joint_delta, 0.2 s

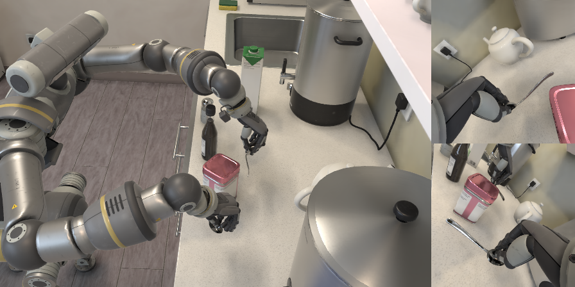R joints 126 74 -67 90 101 -69 -20, 731 -385 79, 6 2 -100, 82 57 6, 0, tips 13 31 103, 18 39 105, 3 40 103, -11 38 102, -24 40 92. L joints 143 -8 -87 49 77 -77 55, 818 -155 98, -12 -8 -99, -99 9 11, 0, tips 13 -33 104, 18 -43 105, 3 -43 105, -10 -37 102, -23 -39 92. Torso joints 83. Camera 680 -1001 824, 4 77 -64, 100 -2 4

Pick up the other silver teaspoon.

R494548506594453562627500t504526487i497481489m501492495r500500500l500500500 L500500500501500500500500t503475488i498519489m501514490r501501499l500500500
